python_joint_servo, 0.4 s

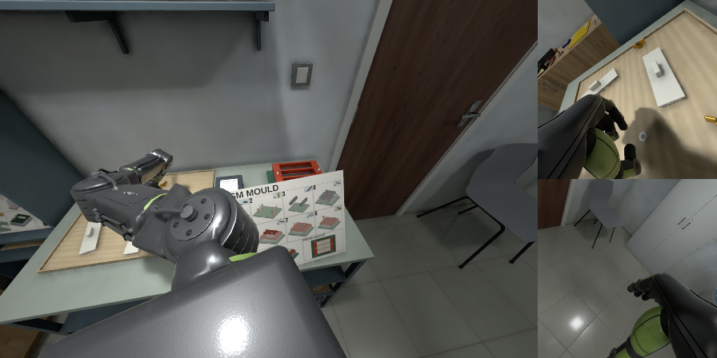R joints 127 92 -83 125 -85 96 -147, 328 -378 1211, 1 0 -100, 100 1 1, 96, tips 15 -12 123, 21 106 124, 4 106 125, -13 107 122, -28 104 102. L joints 108 136 -120 60 51 -85 116, -200 734 842, -1 -1 -100, 100 -1 -1, 11, tips 17 -28 107, 18 -66 108, 6 -43 74, -10 -40 66, -22 -39 60. Torso joints 460. Base. Head 66 43. Camera 51 76 1434, 30 67 -68, 91 -41 0
right.servo_j([2.225, 1.614, -1.440, 2.186, -1.488, 1.678, -2.570])
right.gripper.move(0.096)
right.move_thumb(0.015, -0.012, 0.123)
right.move_index(0.021, 0.106, 0.124)
right.move_middle(0.004, 0.106, 0.125)
right.move_ring(-0.013, 0.107, 0.122)
right.move_little(-0.028, 0.104, 0.102)
left.servo_j([1.891, 2.365, -2.087, 1.051, 0.888, -1.477, 2.028])
left.gripper.move(0.011)
left.move_thumb(0.017, -0.028, 0.107)
left.move_index(0.018, -0.066, 0.108)
left.move_middle(0.006, -0.043, 0.074)
left.move_ring(-0.010, -0.040, 0.066)
left.move_little(-0.022, -0.039, 0.060)
torso.move(0.460)
base.move(0.000, 0.000, 0.000)
head.move(1.150, 0.752)

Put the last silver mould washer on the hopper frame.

left.servo_j([1.920, 2.360, -2.114, 1.019, 0.882, -1.459, 2.028])
left.gripper.move(0.012)
left.move_ring(-0.010, -0.041, 0.066)
left.move_little(-0.021, -0.039, 0.060)
